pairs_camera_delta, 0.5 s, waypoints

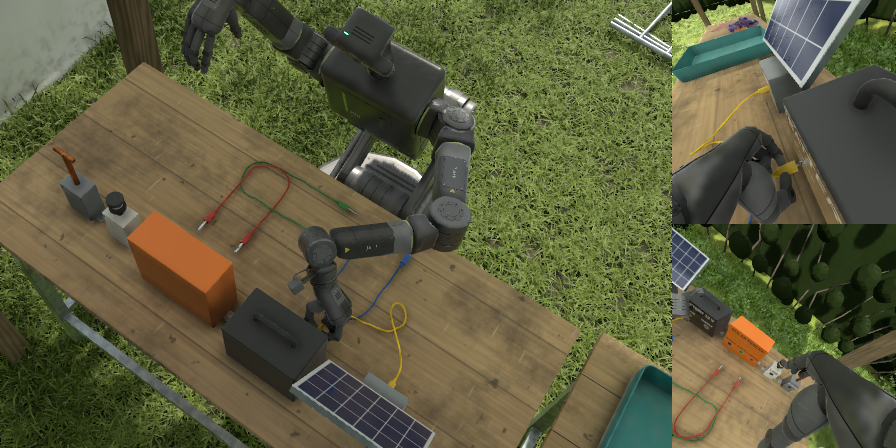R -237 -355 1446, -6 51 86, -56 70 -45, 96, tips 15 -12 123, 21 106 124, 4 106 125, -13 107 122, -28 104 102. L -41 242 1580, -40 64 66, -79 -60 10, 2, tips 18 -35 106, 19 -57 108, 6 -45 63, -10 -42 56, -22 -42 51. Base. Camera 1527, 6 -51 -86

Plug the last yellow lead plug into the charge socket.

R: position x=+0 y=+0 z=+0 | L: position x=-11 y=+8 z=-6 rotation rx=+0.0 ry=+0.0 rz=+0.0 grip=-2 thumb thumb_x=+3 thumb_y=-23 thumb_z=-16 index index_x=+5 index_y=+23 index_z=-18 middle middle_x=+0 middle_y=+1 middle_z=+0 ring ring_x=+0 ring_y=+0 ring_z=+0 little little_x=+0 little_y=+0 little_z=+0 | base forward=+0 left=+0 turn_left=+0.0
